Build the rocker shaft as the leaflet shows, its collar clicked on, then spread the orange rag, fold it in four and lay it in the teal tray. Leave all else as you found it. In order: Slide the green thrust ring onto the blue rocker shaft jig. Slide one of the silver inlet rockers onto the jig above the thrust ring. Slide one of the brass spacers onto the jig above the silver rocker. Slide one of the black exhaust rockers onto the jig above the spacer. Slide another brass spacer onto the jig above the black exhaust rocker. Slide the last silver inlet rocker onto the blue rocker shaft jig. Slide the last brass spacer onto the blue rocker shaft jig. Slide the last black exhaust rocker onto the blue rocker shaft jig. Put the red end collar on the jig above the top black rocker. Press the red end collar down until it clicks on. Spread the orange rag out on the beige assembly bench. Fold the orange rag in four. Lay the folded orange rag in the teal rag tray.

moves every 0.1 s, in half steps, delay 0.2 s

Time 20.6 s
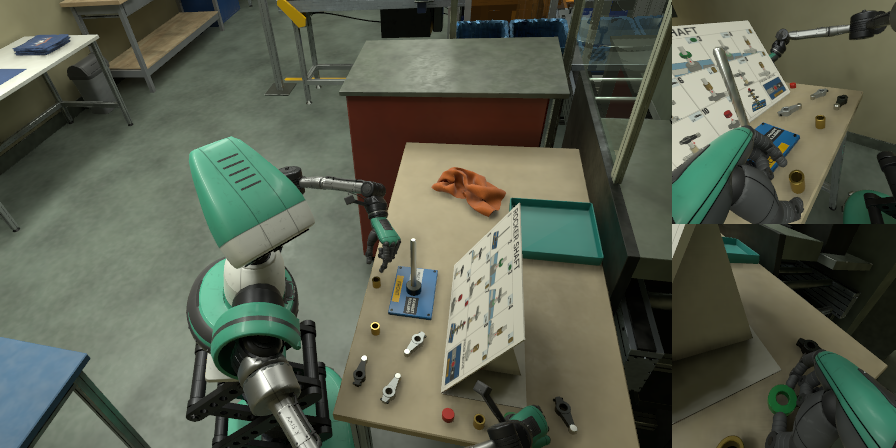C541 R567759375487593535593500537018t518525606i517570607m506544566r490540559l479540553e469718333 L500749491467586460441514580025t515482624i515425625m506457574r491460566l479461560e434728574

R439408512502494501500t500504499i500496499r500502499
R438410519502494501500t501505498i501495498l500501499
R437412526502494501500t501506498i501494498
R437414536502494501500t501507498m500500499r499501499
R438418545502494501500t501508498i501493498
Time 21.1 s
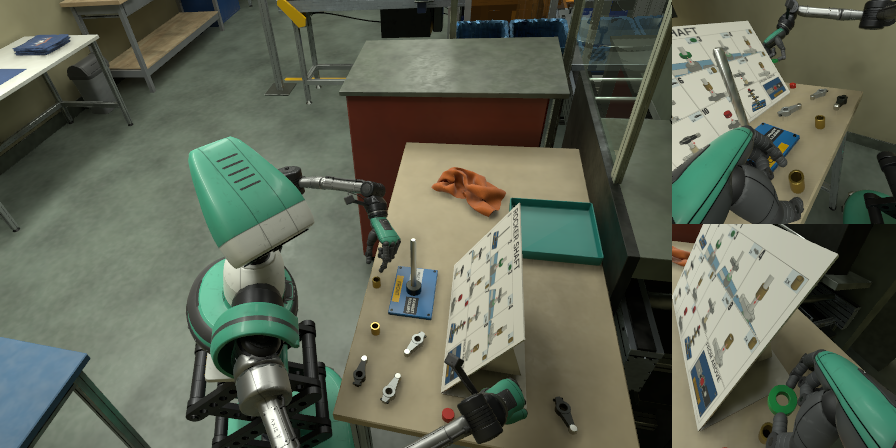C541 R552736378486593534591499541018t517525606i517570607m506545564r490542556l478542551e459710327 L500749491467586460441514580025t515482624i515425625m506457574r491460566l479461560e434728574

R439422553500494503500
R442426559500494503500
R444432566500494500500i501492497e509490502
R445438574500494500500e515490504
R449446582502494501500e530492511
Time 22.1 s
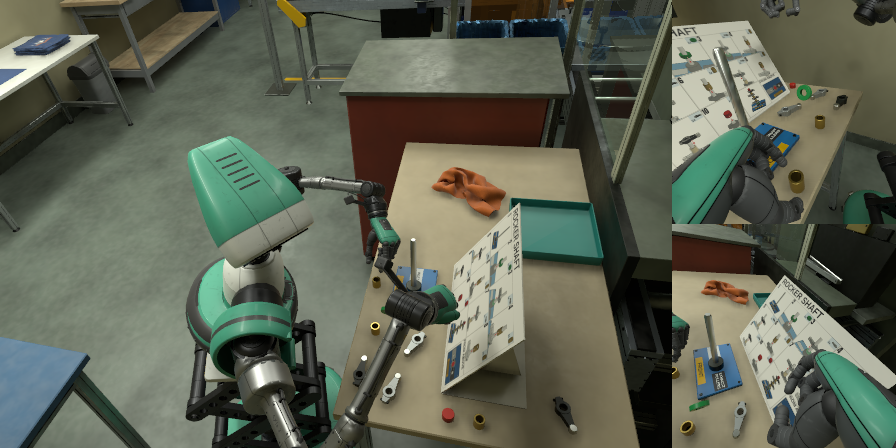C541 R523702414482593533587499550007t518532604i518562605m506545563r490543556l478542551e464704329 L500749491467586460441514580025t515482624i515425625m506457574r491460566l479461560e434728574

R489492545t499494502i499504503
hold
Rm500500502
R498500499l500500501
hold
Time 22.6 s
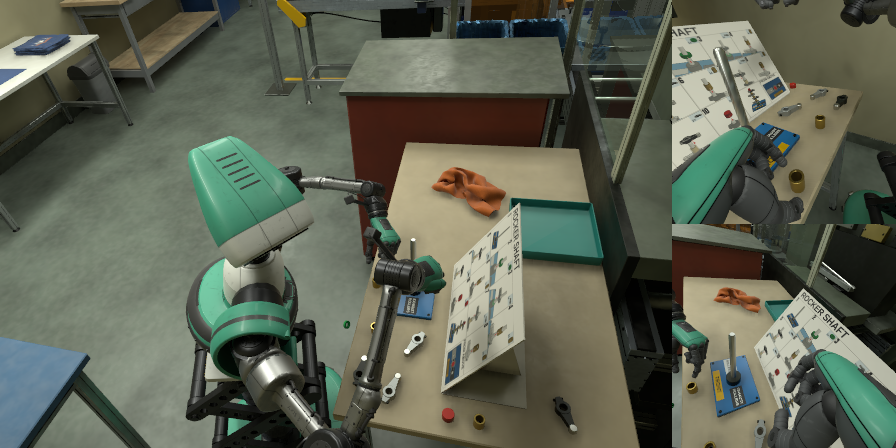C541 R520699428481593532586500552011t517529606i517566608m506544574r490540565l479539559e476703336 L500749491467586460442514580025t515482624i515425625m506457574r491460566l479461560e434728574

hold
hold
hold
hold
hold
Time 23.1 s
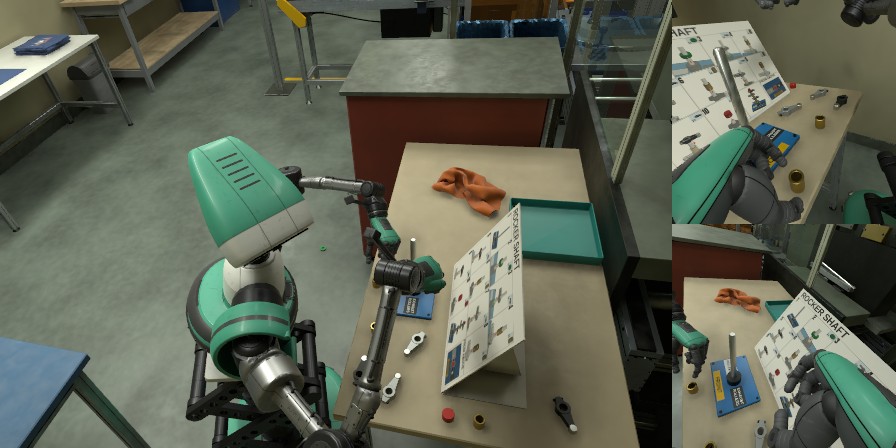C541 R520699428481593532586500552011t517528606i517566608m506543574r490540566l478539560e476703336 L500749491467586460441514580025t515482624i515425625m506457574r491460566l479461560e434728574

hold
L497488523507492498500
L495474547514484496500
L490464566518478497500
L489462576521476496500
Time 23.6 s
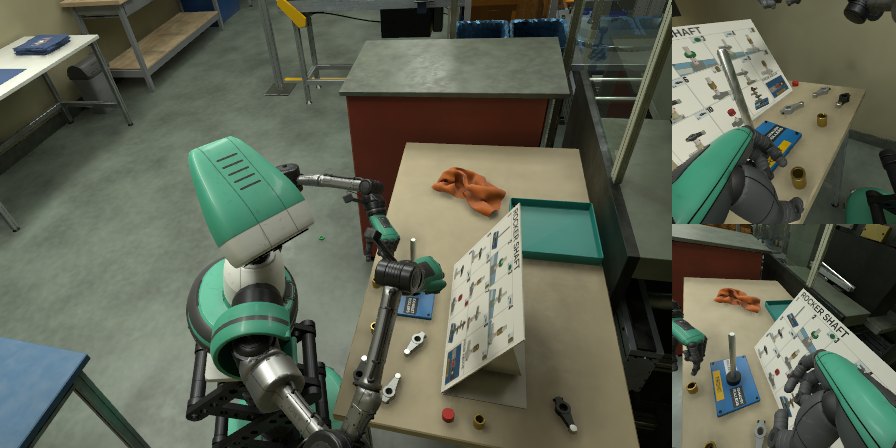C541 R520699428481593532586500552011t517528606i517566608m506543574r490540566l478539560e476703336 L500748494469587462439512578025t515482624i515425625m506457574r491460566l479461560e433726575

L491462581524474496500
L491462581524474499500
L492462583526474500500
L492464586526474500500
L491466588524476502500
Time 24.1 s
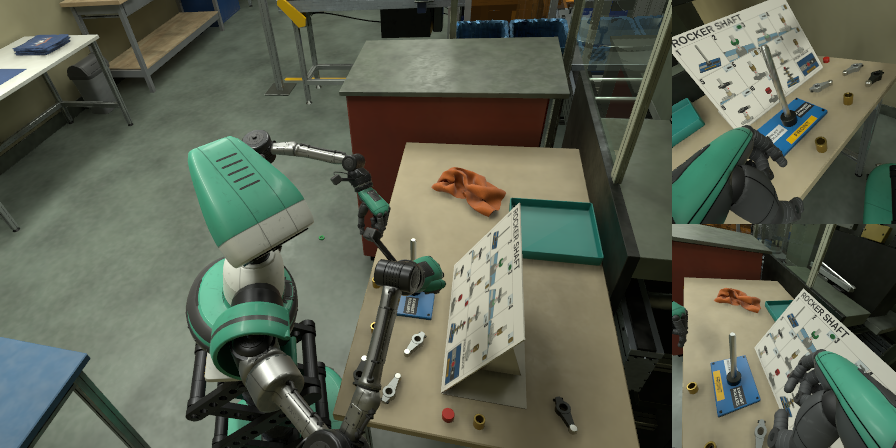C541 R520699428481593532586500552011t517528606i517566608m506543574r490540566l478539560e476703336 L498738515479594475423500563025t515482624i515425625m506457574r491460566l479461560e415694578

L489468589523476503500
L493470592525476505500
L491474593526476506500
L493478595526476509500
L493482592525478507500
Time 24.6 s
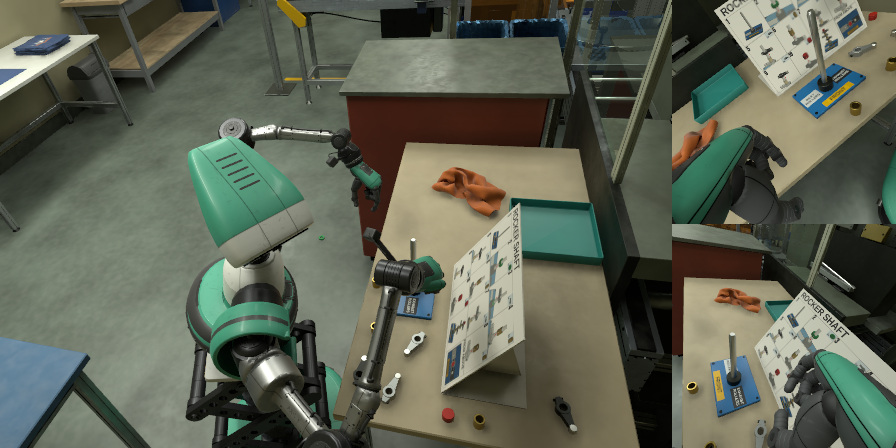C541 R520699428481593532586500552011t517528606i517566608m506543574r490540566l478539560e476703336 L496730539481598492411486542025t515482624i515425625m506457574r491460566l479461560e403677570

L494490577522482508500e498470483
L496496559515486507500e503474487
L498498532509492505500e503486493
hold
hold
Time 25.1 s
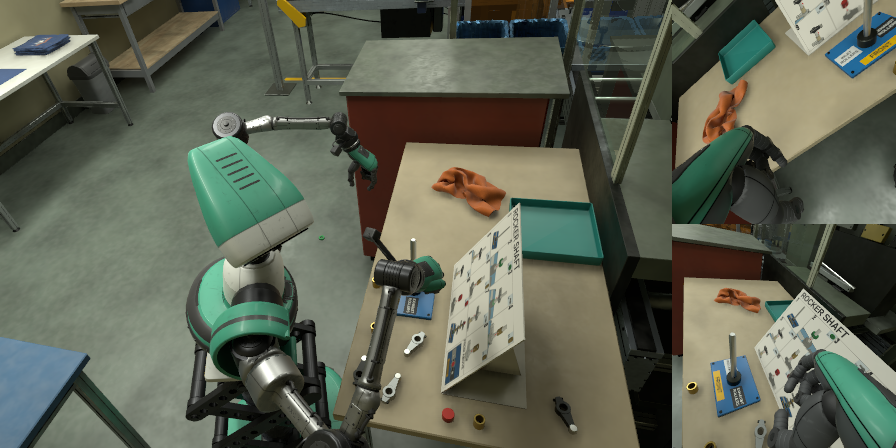C541 R520699428481593532586500552011t517528606i517566608m506543574r490540566l478539560e476703336 L495727560475597505406475523025t515482624i515425625m506457574r491460566l479461560e400670566

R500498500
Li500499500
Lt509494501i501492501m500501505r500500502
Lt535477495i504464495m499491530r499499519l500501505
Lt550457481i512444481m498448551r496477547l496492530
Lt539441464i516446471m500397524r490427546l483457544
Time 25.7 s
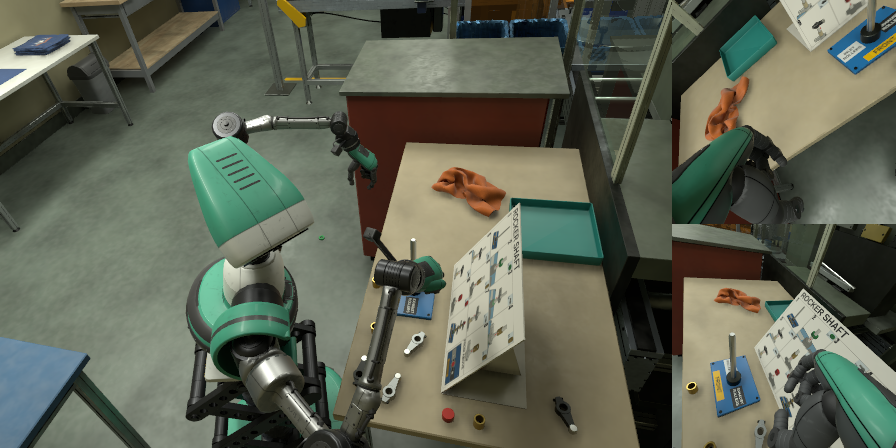C541 R520699428481593532586500552011t517528606i517566608m506543574r490540566l478539560e476703336 L494727560475597506406474523025t518480625i515423626m506457576r491460566l479461560e401669565

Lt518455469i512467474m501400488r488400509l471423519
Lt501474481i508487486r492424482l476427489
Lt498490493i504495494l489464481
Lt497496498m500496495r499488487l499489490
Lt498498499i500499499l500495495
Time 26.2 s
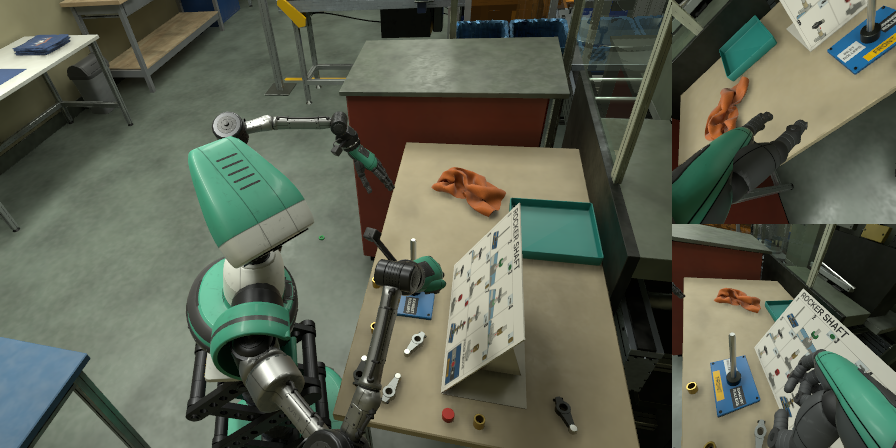C541 R520699428481593532586500552011t517528606i517566608m506543574r490540566l478539560e476703336 L495727560475597506406474523050t571416589i532356596m506347603r478364606l452389595e401669565

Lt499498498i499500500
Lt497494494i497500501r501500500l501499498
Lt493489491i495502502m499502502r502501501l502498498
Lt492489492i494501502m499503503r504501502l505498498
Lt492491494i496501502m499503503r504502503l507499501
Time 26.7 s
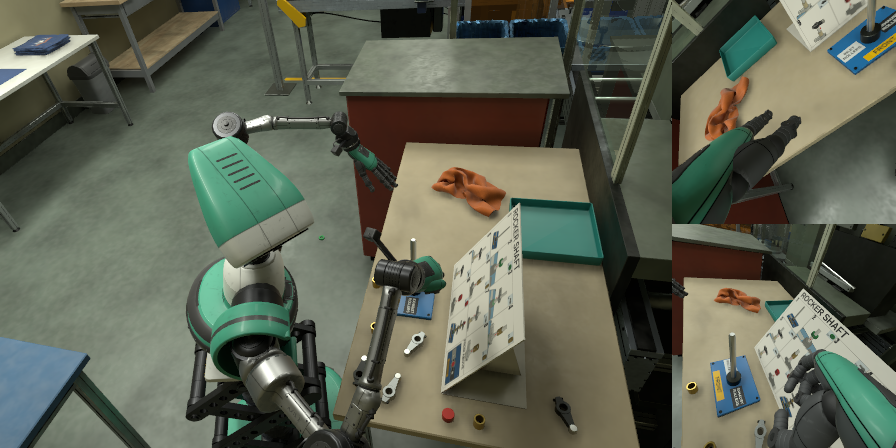C541 R520699428481593532586500552011t517528606i517566608m506543574r490540566l478539560e476703336 L495727560475597506406474523046t568410585i533355594m506343598r477352593l451377584e401669565

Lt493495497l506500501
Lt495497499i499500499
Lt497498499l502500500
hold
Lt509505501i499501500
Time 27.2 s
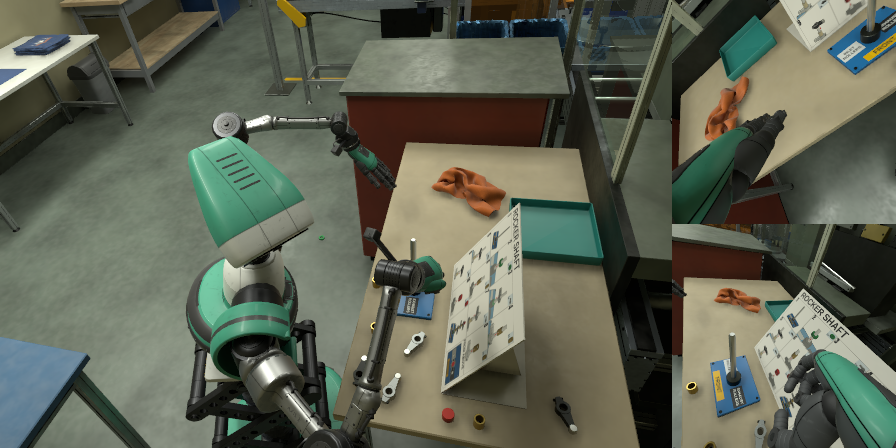C541 R520699428481593532586500552011t517528606i517566608m506543574r490540566l478539560e476703336 L495727560475597506406474523030t557397575i527356597m505347602r482355597l459377585e401669565

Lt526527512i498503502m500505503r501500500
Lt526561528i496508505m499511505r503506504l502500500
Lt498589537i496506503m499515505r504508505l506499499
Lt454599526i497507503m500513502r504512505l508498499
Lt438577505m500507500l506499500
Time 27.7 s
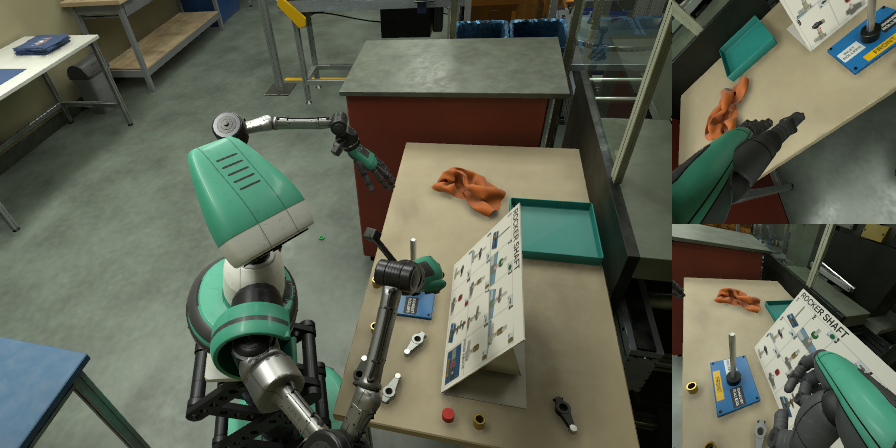C541 R520699428481593532586500552011t517528606i517566608m506543574r490540566l478539560e476703336 L495727560475597506406474523051t580424589i524363604m504353606r483357599l461377585e401669565

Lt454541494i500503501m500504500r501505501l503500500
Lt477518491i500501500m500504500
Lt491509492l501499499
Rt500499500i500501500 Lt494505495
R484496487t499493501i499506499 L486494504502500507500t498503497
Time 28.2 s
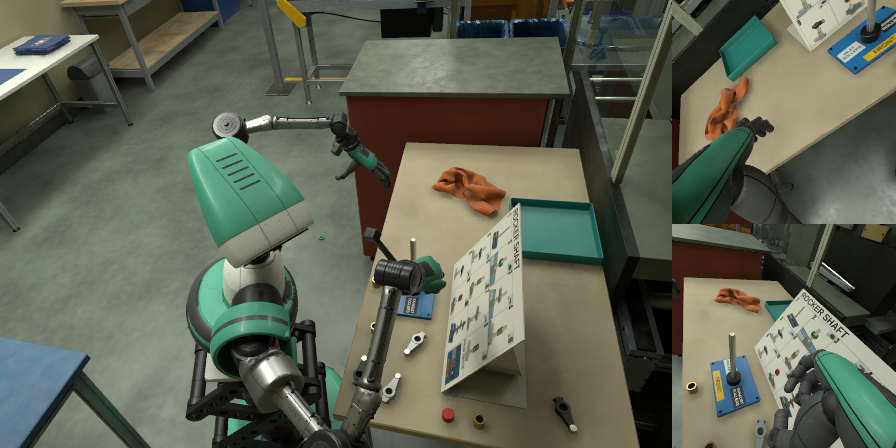C541 R520699428481593532586500552011t517528606i517566608m506543574r490540566l478539560e476703336 L495727560475597506406474523096t520531612i521370607m504368608r487369604l469376584e401669565

R466494469498500499500t499489501i499512499 L470486509503500515500
R445486450t498490502i499510500 L457472512505500525500
R432478437t499495500 L452458512507500529500
R426472432497500500500t500498499 L452452512508500532500
R426470432 L454450512508502532500e515464479
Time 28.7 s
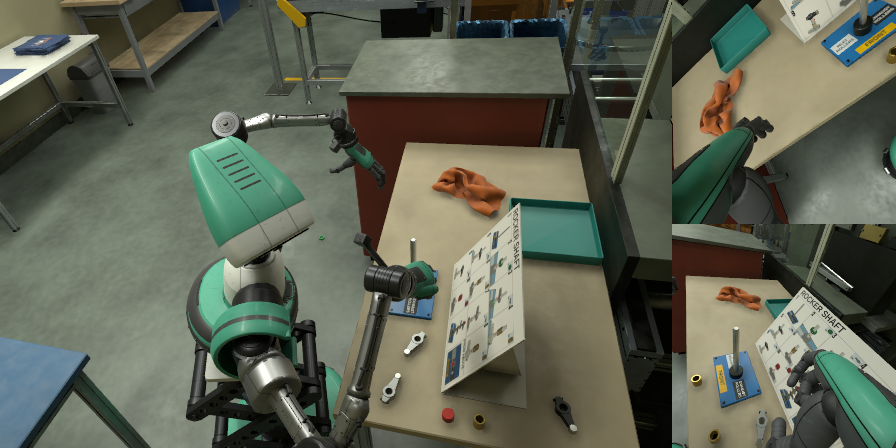C541 R513698422482593532586499551027t516518608i516576607m506543574r490540566l478539560e469702332 L489724562465593508409464522096t515537606i521370607m504370608r487369604l469375583e400667564

R426470435497498500500 L454450512508502532500e514468480
R426472432497498500500 L453452513508500532500e512486494
R434480441 L454464512507500529500e509498502
R447486454 L459476513505500525500e505494497
R469494472 L471488510503500518500
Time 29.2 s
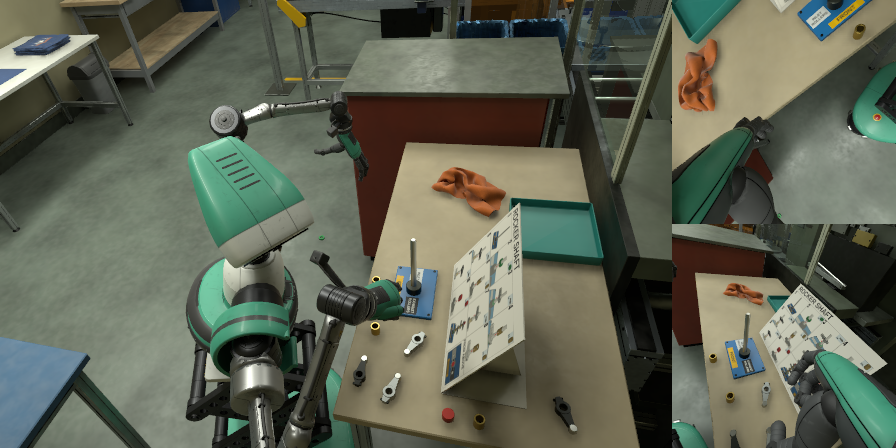C541 R494691405483594530586499551029t516517607i516578608m506543574r490540566l478539560e445700323 L476711565441579515423439519096t515537606i521370607m504370608r487369604l469375583e403661560

hold
hold
hold
R500498500498500499500
B499502500
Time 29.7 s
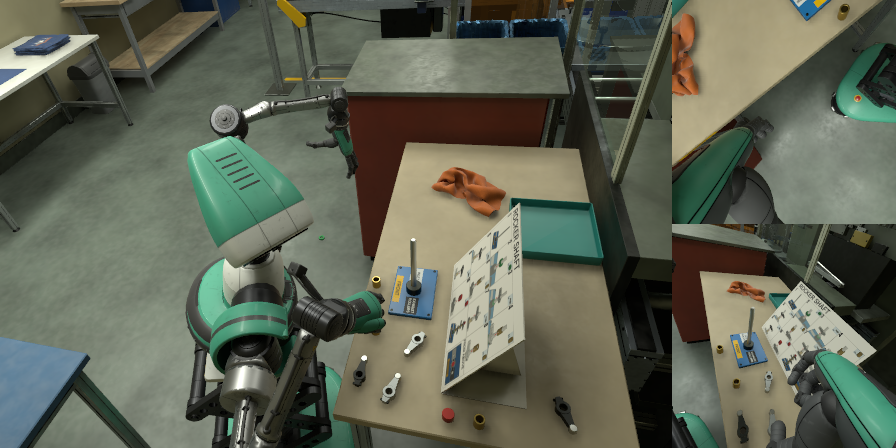C541 R487690398482594530586500552029t516517607i516578608m506543574r490540566l478539560e434700322 L469707567431571517431429517096t515537606i521370607m504370608r487369604l469375583e403660559

B498508500
B496515500
B494521500
R497498507 B492528500
B491534501
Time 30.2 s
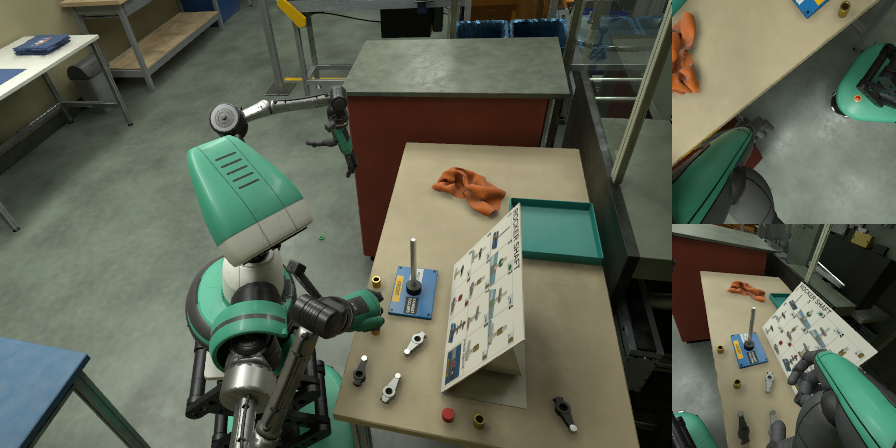C541 R486690400483594529586500552029t516517607i516578608m506543574r490540566l478539560e433700325 L468707570431571517432429517096t515537606i521370607m504370608r487369604l469375583e402660562

B489539501
B488544500
B487548500
B486551501
B485553501
